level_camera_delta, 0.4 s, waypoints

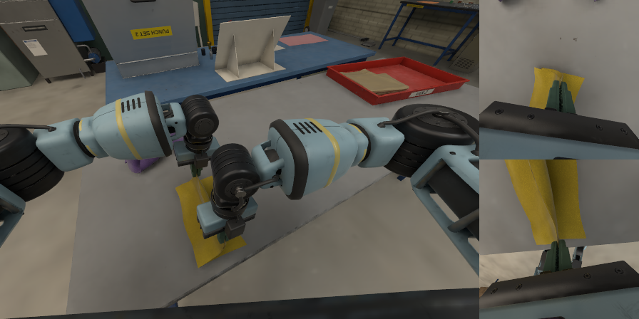R -38 420 135, -14 98 -16, 87 20 44, 3. L -134 420 324, -22 97 1, 88 20 43, 3. Base. Head -3 48. Camera 488, 0 74 67, 100 0 0

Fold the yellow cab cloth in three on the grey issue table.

R514512507491500517501 L512512507492500517501 B500500500
